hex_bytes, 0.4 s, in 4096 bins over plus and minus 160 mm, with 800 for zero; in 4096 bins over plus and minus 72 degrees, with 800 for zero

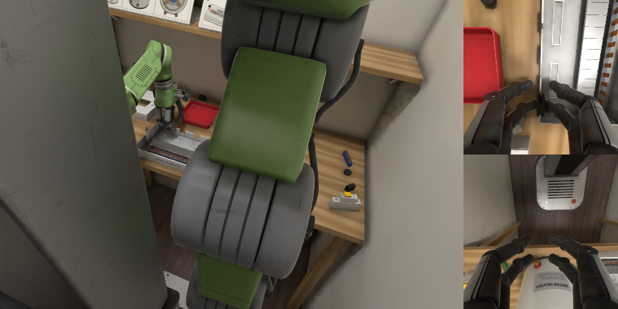R 111 525 429, 0 100 1, -94 0 35, 25, tips 19 -21 146, 18 20 147, -18 20 147, -18 -20 147. L -170 612 803, 12 99 -4, -35 0 -94, 24, tips 18 20 147, 18 -20 147, -18 -12 145, -18 12 145. Base. Camera 1442, 6 68 73, 100 -8 0

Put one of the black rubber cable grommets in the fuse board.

7FF7FC801800800800CBE80080080080080080080080080080080080081C7FF87C80672F7FECEE800800800800800800800800800800800800800800800
